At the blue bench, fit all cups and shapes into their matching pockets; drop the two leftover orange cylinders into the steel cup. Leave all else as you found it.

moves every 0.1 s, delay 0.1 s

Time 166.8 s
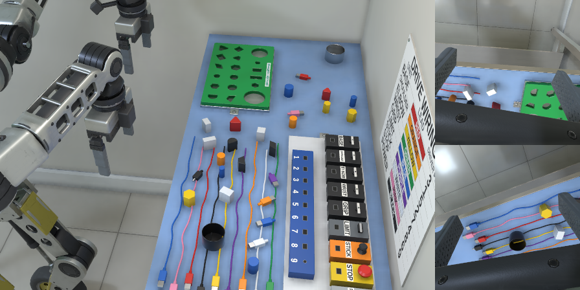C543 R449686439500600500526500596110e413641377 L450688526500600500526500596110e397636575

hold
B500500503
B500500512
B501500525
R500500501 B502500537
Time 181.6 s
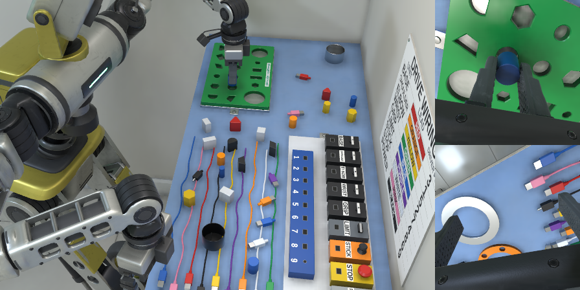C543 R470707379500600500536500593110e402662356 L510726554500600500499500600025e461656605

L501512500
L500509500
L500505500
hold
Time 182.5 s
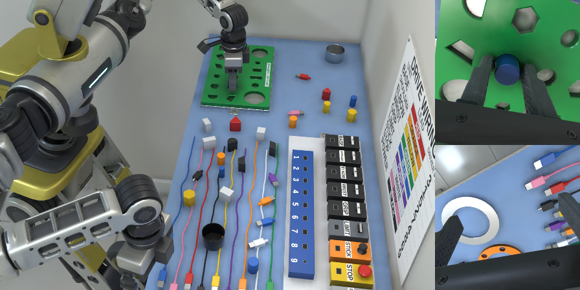C543 R470707379500600500536500593110e402662356 L510731554500600500499500600032e463657605

L502462501501499499500
L507454504501498498538
L525465513502496496500
L544483523503493494500
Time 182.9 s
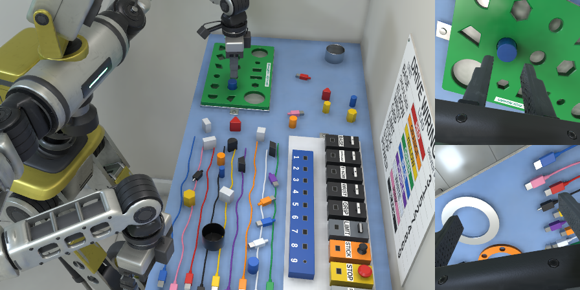C543 R470707379500600500536500593110e402662356 L511716555502600501498499600034e460655606

R501500501 L554495528504491493500
L555499529504491493500
L554500529503491492500
L554501530503491491500
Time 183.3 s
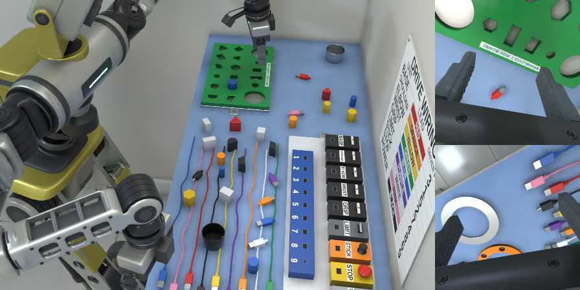C543 R470707379500600500536500593110e403662356 L532712566511599506486495599071e467661604

L555500530504491491500
L555500529504491491500
L556500529503491490500
L555500529503491490500e529515480
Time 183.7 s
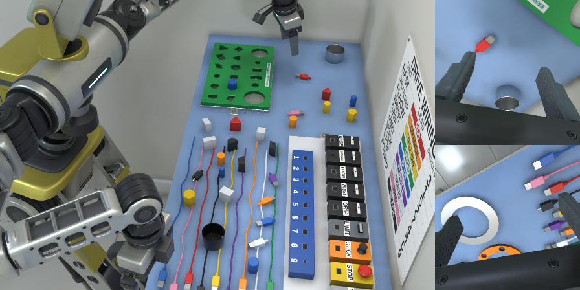C543 R470707379500600500536500593110e403662356 L555712578521597512473494596071e478671599

L555501529502491490500
L555504528502491490500
L552514527502492490500
L546522524503492490500
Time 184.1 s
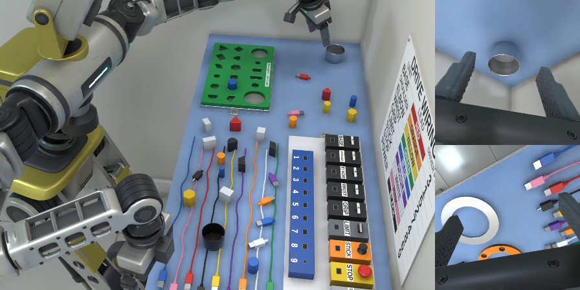C543 R470707379500600500536500593110e403662356 L578712590532593518459497591071e491677589

L530525516502494492500
L515522508502496494500
L505514504
L501505501501499498500
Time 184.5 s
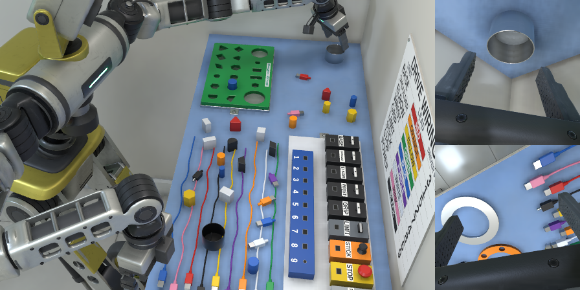C543 R470707379500600500536500593110e403662356 L592722597539589523451500587071e498681580

hold
hold
L501509500
L500517501
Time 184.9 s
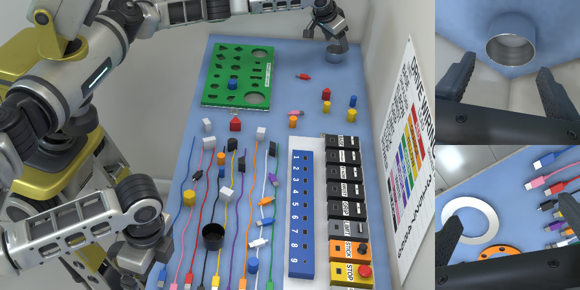C543 R470707379500600500536500593110e403662356 L592723597541588524450500587071e498681581

L500518500
L500513500
L500508500
hold
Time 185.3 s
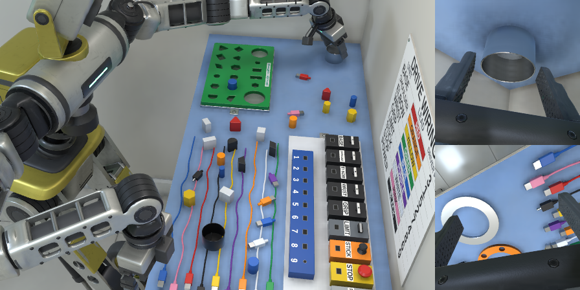C543 R470707379500600500536500593110e403662356 L592730597541588524450500587071e498684580

L500501500
L500500500500500500460
L500500500500500500460
L500500500500500500460
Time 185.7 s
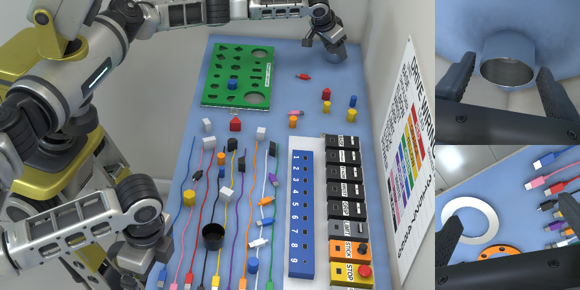C543 R470707379500600500536500593110e403662356 L592731598541588524450500587066e498684580

L500500500500500500490
L500498500500500500490
L500490499500501500490
L499480498500503500500
L491468492500508500500
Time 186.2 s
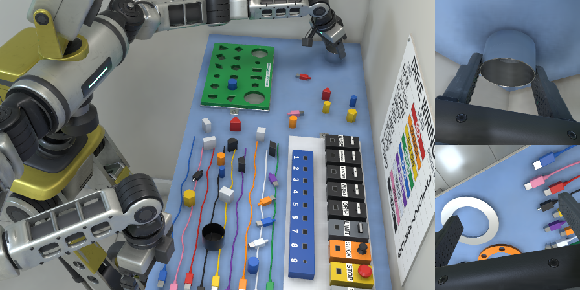C543 R470707379500600500536500593110e403662356 L592729597541588523451500587056e498684580

L482463484500514500500
L470473474500518500500
L461488466499519500500
L456498462499519501500
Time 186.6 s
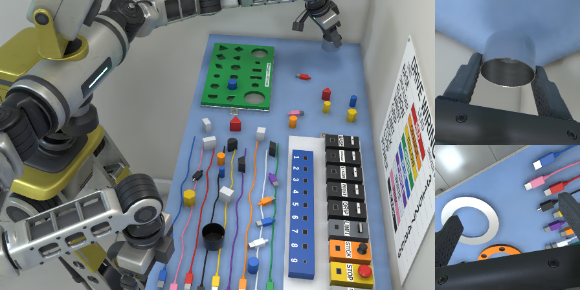C543 R470707379500600500536500593110e403662356 L585716591545588516467500594056e489680590

L455500462499519501500
L455501461500520501500
L454501461500520501500
L453502461499519501500e473467510
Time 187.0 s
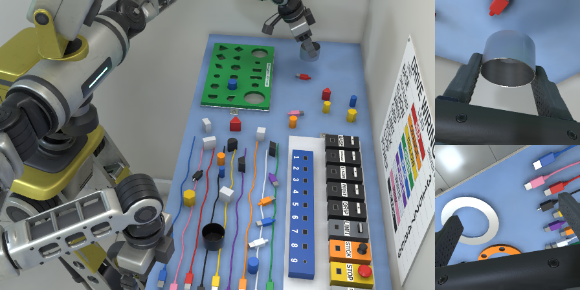C543 R470707379500600500536500593110e403662356 L566715575548588503495499600056e474668602

L454501461499519501500e476471506
L454501461499519501500e478475504
L454502462499519501500e479479503
L455502462499519500500
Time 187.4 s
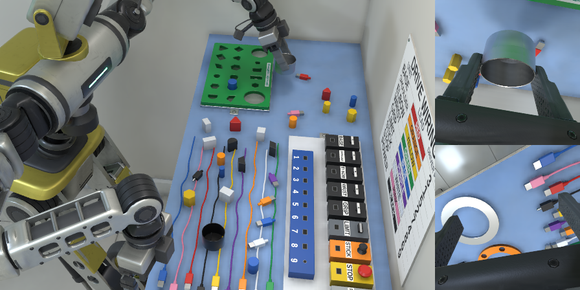C543 R470707379500600500536500593110e403662356 L546716559546588490522499597056e463655605

L457505464500518500500
L467507473500514501500
L479509483499510501500
L490506491
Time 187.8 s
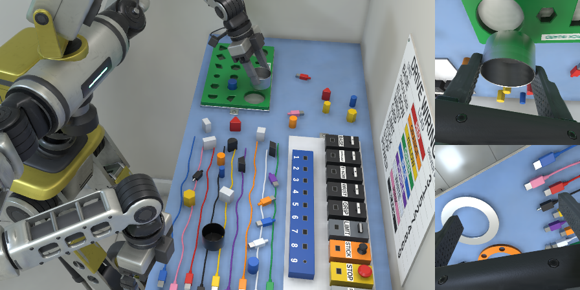C543 R470707379500600500536500593110e403662356 L529717545542588479546499589056e457649605

L497502497500502500500
hold
hold
L500511500
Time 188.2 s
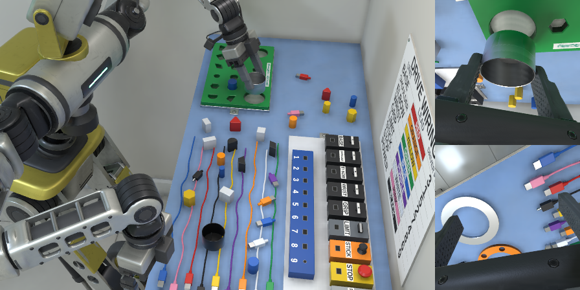C543 R470707379500600500536500593110e403662356 L526719542541588477550500587056e457649605

L501521500
L501521500
L500515500
L499511500
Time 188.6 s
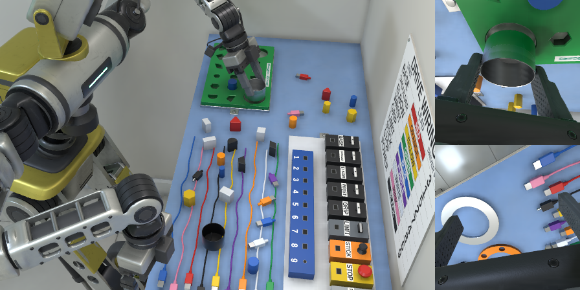C543 R470707379500600500536500593110e403662356 L527725542541588476550500586056e459651605

L500509500
L500505500
L500502500
hold
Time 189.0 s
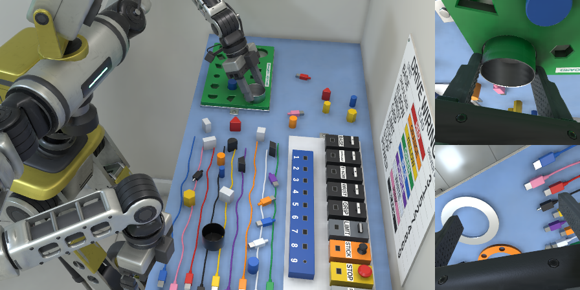C543 R470707379500600500536500593110e403661356 L527729542541588477550500587056e460652605

hold
L500501500500500500510
L500499500500500500509
L500489500
L500475499
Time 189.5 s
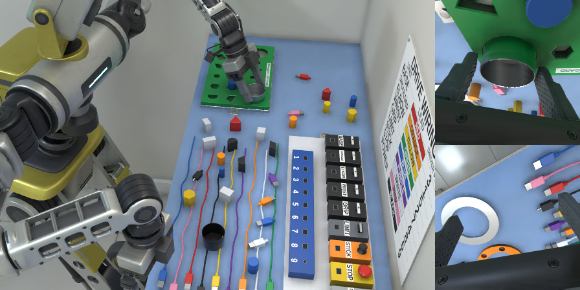C543 R470707379500600500536500593110e403662356 L527729542541588477550500587066e460652605

L499461494501501500500
L497456486502503501497
L493470471504505502500
L490489457505507503500
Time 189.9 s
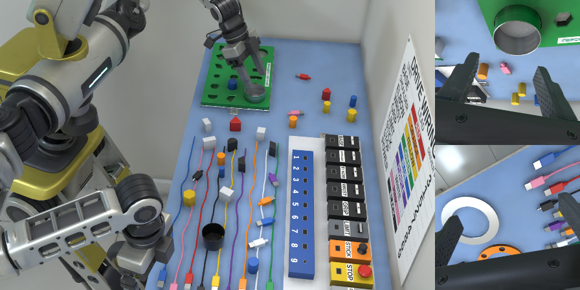C543 R470707379500600500536500593110e403661356 L526712538540589478552498585063e461652605

L489500451505507503500
L489501451505507503500e560567471
L489500451506508503500e561553456
L488500446507510503500e561539444
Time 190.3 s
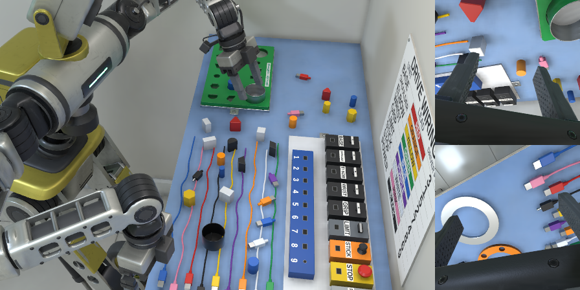C543 R470707379500600500536500593110e403662356 L521712520534592480560495580063e479673598

L486501441507510504500e558528432
L485501438506510504500e550510431
L485501438506511504500e542488434
L485500438506511504500e535474438
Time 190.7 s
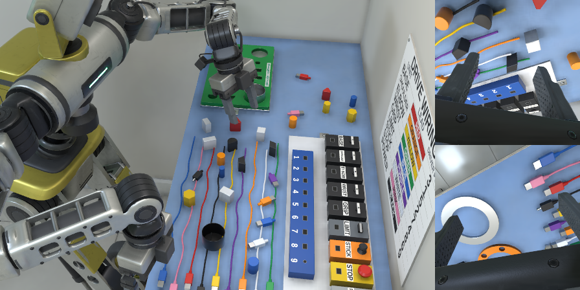C543 R470707379500600500536500593110e403661356 L516712496526595485571491570063e503685571

Re499497500 L485500439506511505500e526475436
L485500439505511505500e517477437
L485501439504510505500e509483436
L485501438504510505500
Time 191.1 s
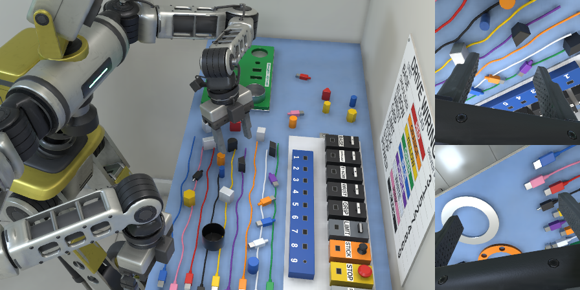C543 R470706379500600500536500593110e402661356 L509712466518598491583490555063e516673536

L485501438504511506500
L485501438503511506500
L485504439503511506500
L486514442503511506500
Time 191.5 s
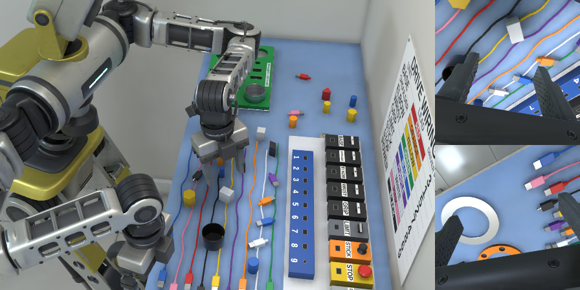C543 R470707379500600500536500593110e402661356 L503712443510599496590493542063e513671515

L487523448502511506500
L492528465501509505500
L496527483500506503500
L499517495500503502500
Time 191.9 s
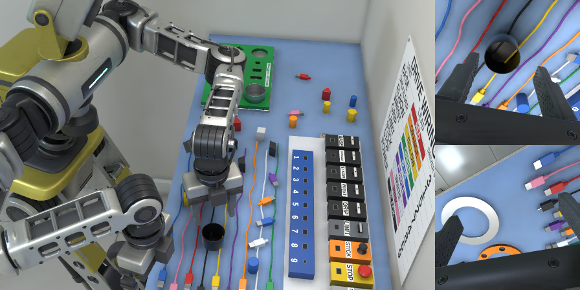C543 R470707379500600500536500593110e402661356 L498720423502600500596498528063e503673494

hold
hold
hold
L501509500
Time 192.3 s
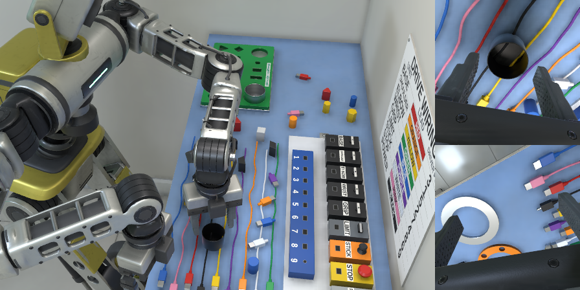C543 R470707379500600500536500593110e402661356 L497724421500600501597500526063e502676493

L500517500
L500518500
L500514500
L500508500
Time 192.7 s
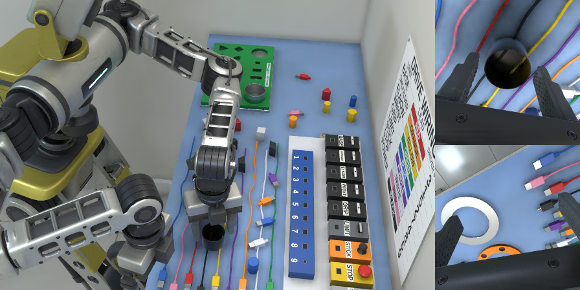C543 R470707379500600500536500593110e402661356 L497731421500600500597500526063e502679493

L500504500499500500460
L500501499499500500460
L500500500500500500460
L500500500500500500490
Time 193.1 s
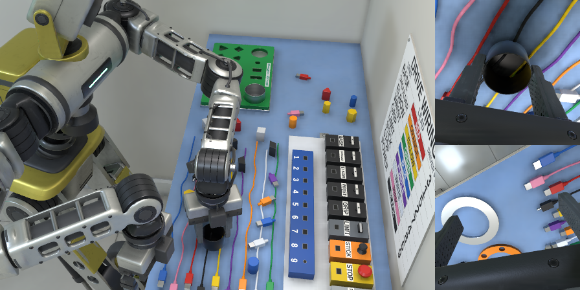C543 R470707379500600500536500593110e402661356 L497732421500600500597500526049e502680493

L500498500500500500490e501495500
L500489500500500500490
L501478502500498500500
L503468514500493500500
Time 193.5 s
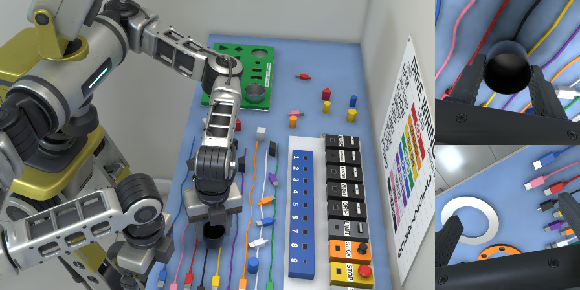C543 R470707379500600500536500593110e402661356 L497729421500600500597500526049e502678493

L505464529500488500500
L509475545500486500500
L511490555501485501500
L511499560501485501500e518505555
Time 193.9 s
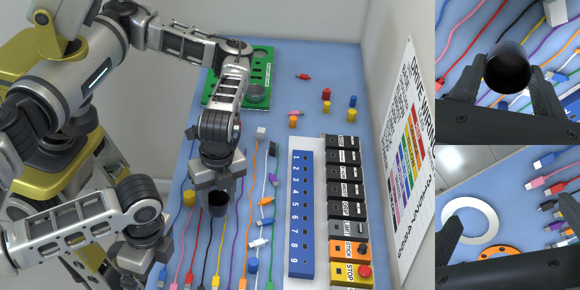C543 R470707379500600500536500593110e402661356 L500717435501600499591500542049e509674504

L511500560501486501500e515495560
L512501561501486501500e510491560
L512501561501485501500e504496561
L511501560501485500500e498500560
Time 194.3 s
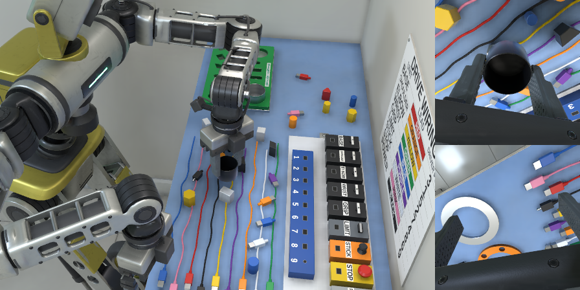C543 R470707379500600500536500593110e402661356 L506717461500600500580500561049e515673529

Re501500500 L511501560500485500500e493499561
L511501560500485501500
L512500560501485501500
L512500560501486500500
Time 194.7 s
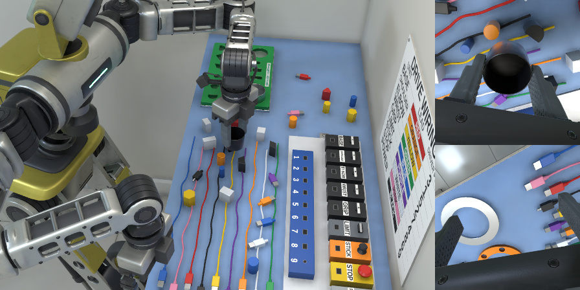C543 R470707379500600500536500593110e402661356 L510717486500600499564501577049e513673555

L511501560501486500500
L511500560500485500500
L511500560501485500500
L511500559501486500500
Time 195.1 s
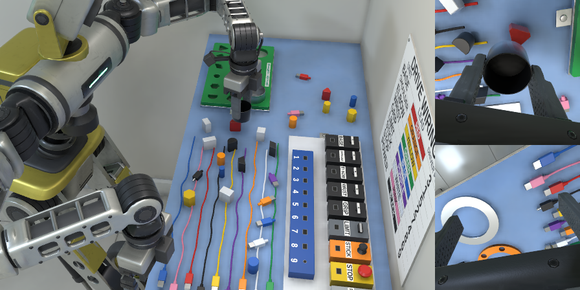C543 R470707379500600500536500593110e402661356 L516717512500600499546500589049e500672579

L511500559500486501500
L512500559500485500500
L512500560501485500500
L512500559501486500500
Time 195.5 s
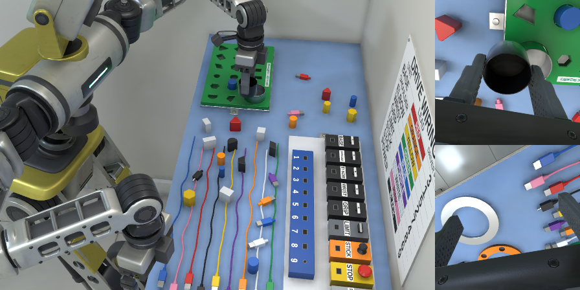C543 R470707379500600500536500593110e402661356 L520717538500600499526501597049e483669596

L512500559500486500500
L511500559500485500500
L511500559501485500500
L512500559501486499500
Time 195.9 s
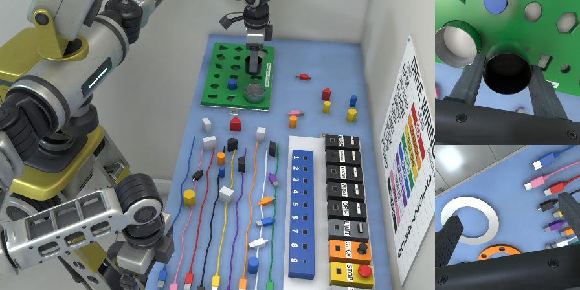C543 R470707379500600500536500593110e402661356 L525717563499600499504501600049e468665604

L512500559501486499500
L511502559500486500500
L511504556500486500500
L508507543501489500500
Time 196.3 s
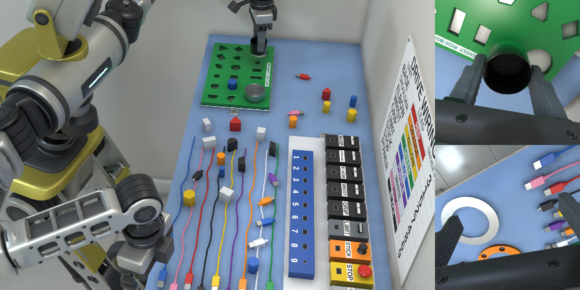C543 R470707379500600500536500593110e402661356 L531717589500600499483501599049e461662606

L505509528501492500500
L503506513
hold
hold
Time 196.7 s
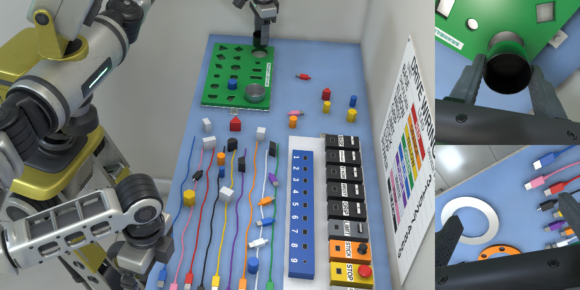C543 R470707379500600500536500593110e402661356 L533720599500600500474500597049e461662606

hold
L499511499
L499520498
L499520499
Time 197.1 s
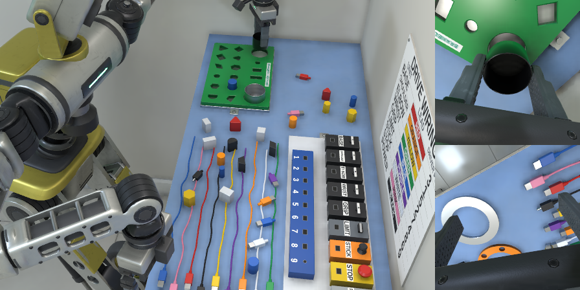C543 R470707379500600500536500593110e402661356 L532723599500600500474500597049e461662606

L500515499
L500512499
L500510500
hold
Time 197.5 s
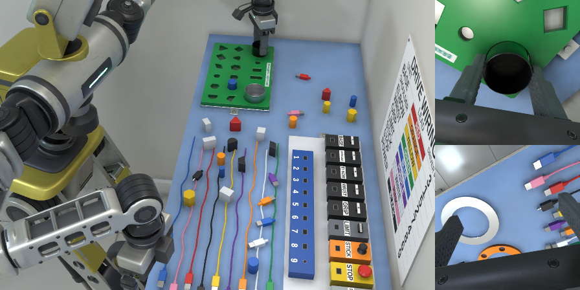C543 R470707379500600500536500593110e402661356 L532729599500600500474500597049e462662606

L500502500
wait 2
L500501500500500500510
L500499500500500500508
L500489500e497504502
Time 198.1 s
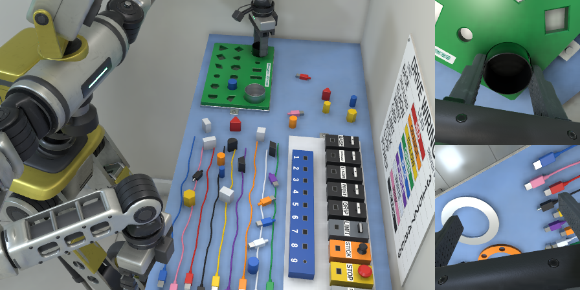C543 R470707379500600500536500593110e402661356 L532730599500600500474500597058e462662606

L500476499e497503501
L504462496500501500500
L509456490500503500476
L522469475500507500500
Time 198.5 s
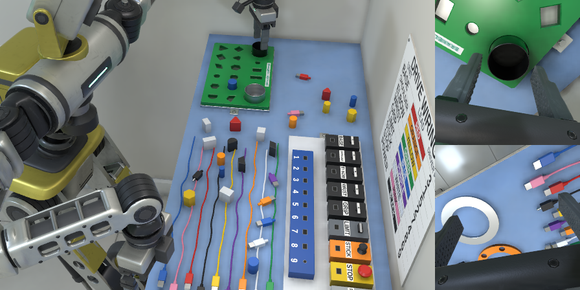C543 R470707379500600500536500593110e402660356 L533721598500600500475500597057e461663606

L534488461500511500500
L542498454500513501500
L542500453500513500500
L541500453500513500500
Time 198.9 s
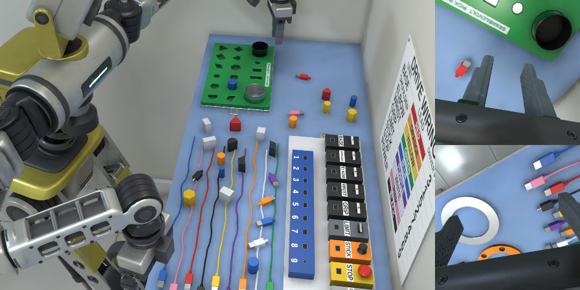C543 R470707379500600500536500593110e402660356 L548712581500600500491500600033e481668597

L541500453500513500500
L542502453500513500500
L541505454500513499500
L538515457500513499500
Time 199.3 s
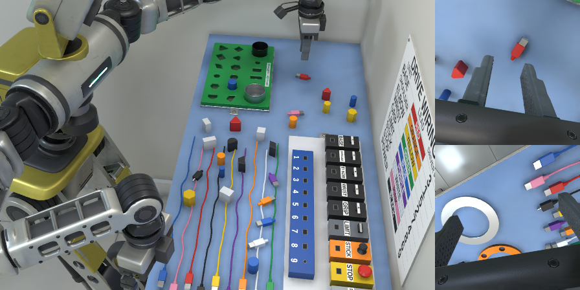C543 R470707379500600500536500593110e402660356 L563712563499600500508500600033e496670585

L533525463500512499500
L522530477501509499500e515506472
L510527490501507499500
L503515498
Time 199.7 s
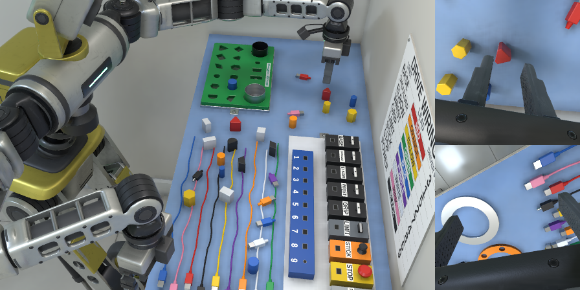C543 R470707379500600500536500593110e402660356 L577721548499600500525500597033e508673567

L501506500
hold
hold
hold
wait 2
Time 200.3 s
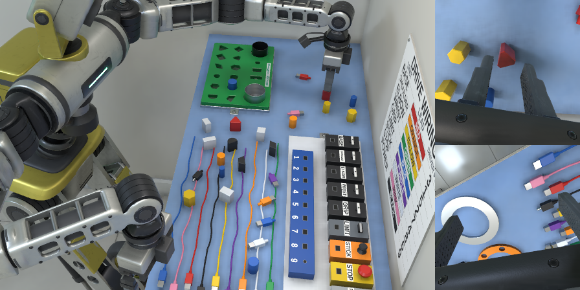C543 R470707379500600500536500593110e402660356 L578725547500600500528500596033e508674566

L500500501
hold
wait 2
L500509500
L499517499
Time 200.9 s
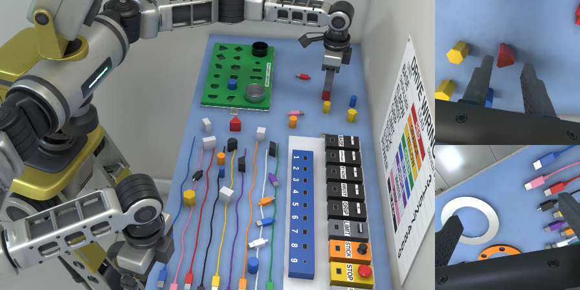C543 R470707379500600500536500593110e402660356 L578725547500600500528500596033e508674567

L499518499
L500513500
L500508500
L500503500500500500467
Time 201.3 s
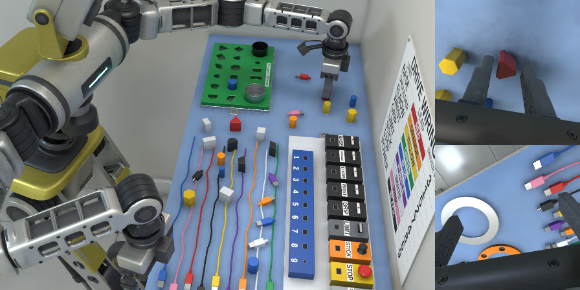C543 R470707379500600500536500593110e402660356 L577732547500600500528500596033e508677566

L500501500
hold
hold
L500498500
L500489500
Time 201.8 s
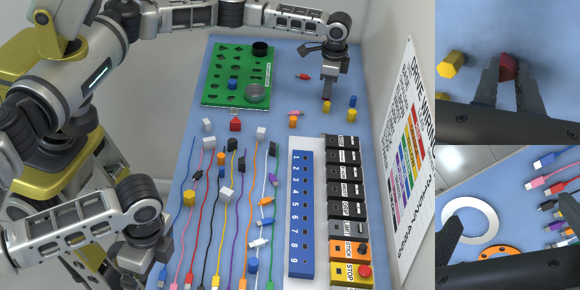C543 R470707379500600500536500593110e402660356 L577733547500600500528500596019e508677566

L498478502500501500500
L488467509500504500500
L476464517499507500500
L464475526499507500500
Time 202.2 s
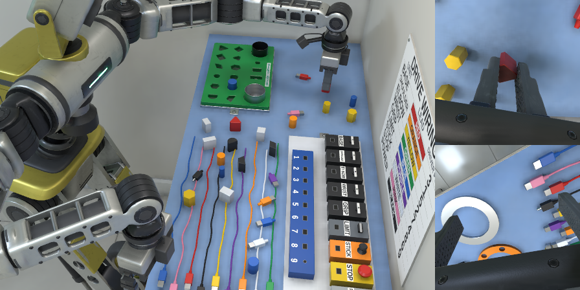C543 R470707379500600500536500593110e402660356 L575724549500600501530499595019e506674570

L455490532500507501500
L451499535500508501500
L450500535500508501500
L450500535499508501500
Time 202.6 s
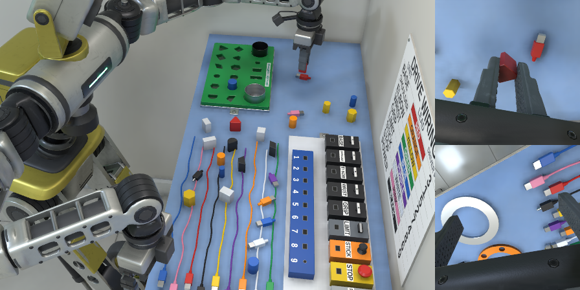C543 R470707379500600500536500593110e402661356 L558718562501600500541499591019e491672589

L449501535499508501500
L450501535500507501500
L450501535500507501500e445483522
L451502534500508501500
